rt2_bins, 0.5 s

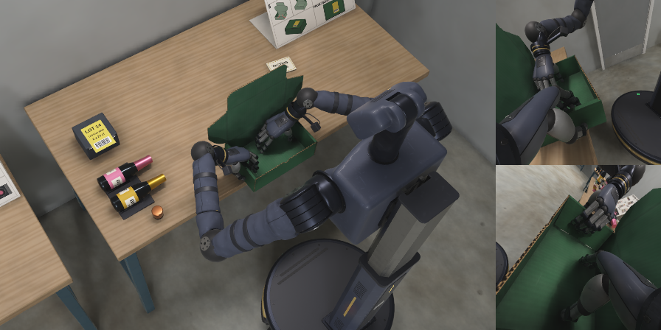R 460 -33 795, 1 3 -100, 19 98 3, 96, tips 15 -10 123, 21 106 124, 4 107 125, -13 107 121, -28 103 103. L 407 134 826, -31 -14 -94, -3 99 -13, 33, tips 15 -27 123, 21 -74 125, 4 -76 125, -13 -78 122, -27 -75 109. Base. Camera -336 769 2502, 39 -34 -86, -60 -80 4

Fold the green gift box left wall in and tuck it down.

0 128 128 128 128 128 128 24 129 128 129 128 128 128 128 128 128 128 128 128 128 128 128 127 129 126 140 135 124 231 129 123 127 128 132 127 128 131 128 128 130 128 128 128 128 128 128 128
